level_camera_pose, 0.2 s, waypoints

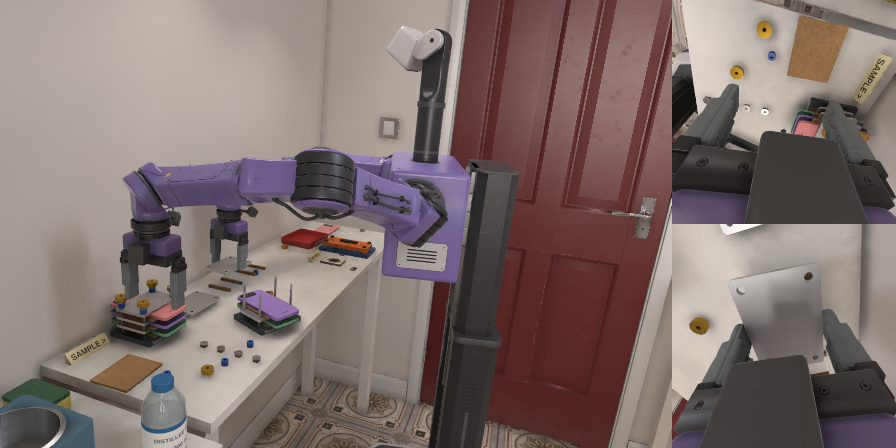R -273 487 1294, -1 100 0, -90 -1 44, 79. L -319 399 851, 0 100 0, -95 0 32, 94. Base. Camera 566, 2 27 96, 100 -6 0
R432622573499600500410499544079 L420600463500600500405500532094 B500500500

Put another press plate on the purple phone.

R441613560500600499416500555070 L420600462
